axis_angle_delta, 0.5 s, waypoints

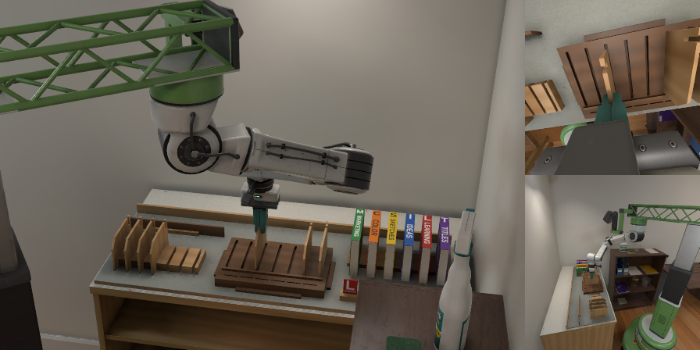R 622 280 142, -1 0 -100, 79 -61 0, 5. Base. Camera -151 -1291 1260, 39 79 -48, 89 -45 0

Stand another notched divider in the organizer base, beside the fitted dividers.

position: 7.1 -4.4 -1.2; rotation: -0.16 -0.93 -0.34 0.1; gripper: 0.0
base: 0.0 0.0 0.0
